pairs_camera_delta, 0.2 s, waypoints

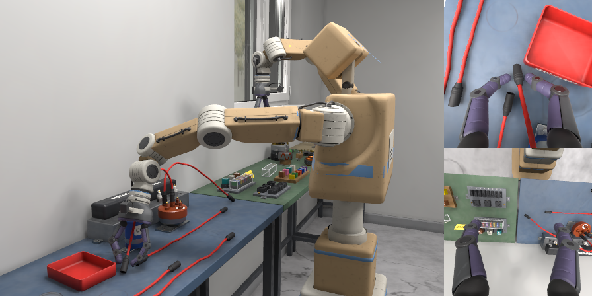R 161 -114 1582, 1 99 15, -44 14 -89, 126, tips 0 -74 146, 0 74 147. L -247 289 1017, -14 95 -29, -98 -9 19, 24, tips 0 20 146, 0 -20 146. Base. Camera 465, 0 -99 -15

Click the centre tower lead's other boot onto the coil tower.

R: position x=+0 y=+0 z=+0 | L: position x=+0 y=+0 z=+0 rotation rx=+0.0 ry=+0.0 rz=+0.1 grip=-7 thumb thumb_x=+0 thumb_y=-4 thumb_z=+0 index index_x=+0 index_y=+4 index_z=+0 | base forward=+0 left=+0 turn_left=+0.0
